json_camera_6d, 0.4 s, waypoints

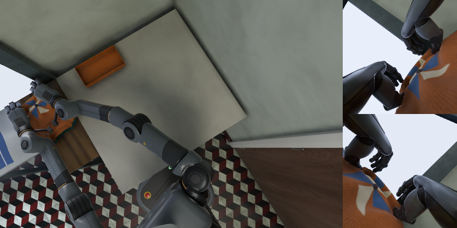R -612 -116 1223, -42 -35 84, -70 -47 -55, 29, tips 17 25 122, 26 71 124, 6 71 125, -15 70 121. L -708 -20 1214, -49 -29 82, 33 81 48, 26, tips 17 -27 121, 26 -70 124, 6 -70 124, -15 -70 121. Base. Camera 2049, 0 -13 -99
{"right": {"position": [-0.612, -0.116, 1.223], "rotation": [-0.581, 0.813, 0.044, -0.696, -0.467, -0.546], "gripper": 0.029, "thumb": [0.017, 0.025, 0.122], "index": [0.026, 0.071, 0.124], "middle": [0.006, 0.071, 0.125], "ring": [-0.015, 0.070, 0.121]}, "left": {"position": [-0.708, -0.020, 1.214], "rotation": [0.809, -0.505, 0.300, 0.326, 0.812, 0.485], "gripper": 0.026, "thumb": [0.017, -0.027, 0.121], "index": [0.026, -0.070, 0.124], "middle": [0.006, -0.070, 0.124], "ring": [-0.015, -0.070, 0.121]}, "base": [0.000, 0.000, 0.000]}

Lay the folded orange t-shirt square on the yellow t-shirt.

{"right": {"position": [-0.612, -0.115, 1.228], "rotation": [-0.577, 0.816, 0.042, -0.704, -0.470, -0.533], "gripper": 0.040, "thumb": [0.016, 0.013, 0.125], "index": [0.026, 0.071, 0.124], "middle": [0.006, 0.071, 0.125], "ring": [-0.014, 0.071, 0.122]}, "left": {"position": [-0.709, -0.018, 1.218], "rotation": [0.807, -0.509, 0.298, 0.337, 0.812, 0.477], "gripper": 0.047, "thumb": [0.020, -0.006, 0.125], "index": [0.026, -0.070, 0.124], "middle": [0.006, -0.070, 0.124], "ring": [-0.014, -0.070, 0.121]}, "base": [0.000, 0.000, 0.000]}
